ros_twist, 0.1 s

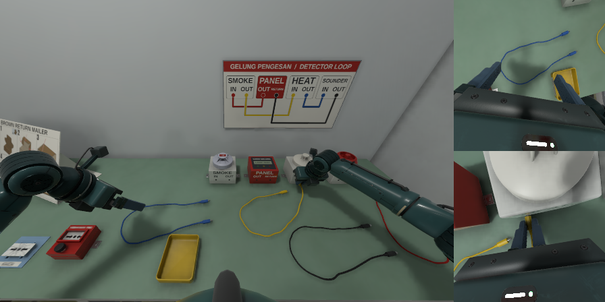R 594 -328 38, 41 -1 -91, 0 -100 1, 12. L 395 295 177, 42 -19 -89, -43 -90 0, 110. Base. Head 0 35. Camera 115 0 541, 82 0 -57, 0 -100 0

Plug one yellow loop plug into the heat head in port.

right_twist: {linear: {x: 0.023, y: 0.000, z: 0.000}, angular: {x: 0.00, y: 0.00, z: 0.00}}
right_gripper: {position: 0.000}
left_twist: {linear: {x: 0.000, y: 0.000, z: 0.000}, angular: {x: 0.00, y: 0.00, z: 0.00}}
left_gripper: {position: 0.110}
cmd_vel: {linear: {x: 0.000, y: 0.000}, angular: {z: 0.00}}
head: {pan: 0.00, tilt: 0.00}
